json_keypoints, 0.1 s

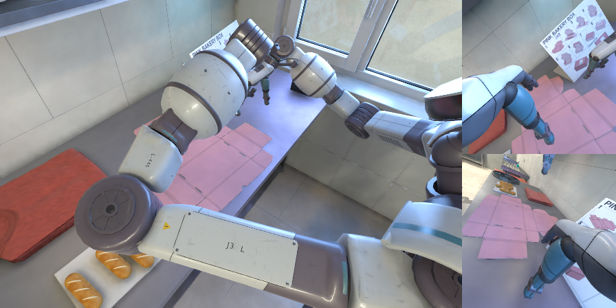R 812 -215 82, -12 18 -98, 38 92 12, 83, tips 21 -14 152, 22 125 154, 8 54 93. L 733 45 259, 0 0 -100, -100 0 0, 119, tips 22 14 152, 30 -130 154, 6 -130 154. Camera 238 505 738, 47 -49 -73, -69 -72 4
{"right": {"points": [825.8, -236.0, 199.5, 792.4, -262.0, 75.9, 831.5, -167.2, 88.6], "thumb": [21.4, -13.8, 151.8], "index": [21.9, 125.5, 154.1], "middle": [8.3, 54.4, 93.2]}, "left": {"points": [733.4, 44.3, 379.2, 663.7, 44.4, 259.3, 802.7, 44.6, 259.1], "thumb": [21.6, 13.6, 151.9], "index": [29.9, -129.7, 153.6], "middle": [5.8, -130.2, 154.5]}}

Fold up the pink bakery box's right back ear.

{"right": {"points": [833.3, -184.7, 210.2, 810.7, -215.5, 85.3, 835.5, -116.3, 99.0], "thumb": [21.2, -13.5, 151.9], "index": [21.8, 129.5, 152.5], "middle": [8.3, 54.5, 92.6]}, "left": {"points": [733.2, 44.4, 379.5, 663.6, 44.4, 259.5, 802.6, 44.5, 259.4]}}
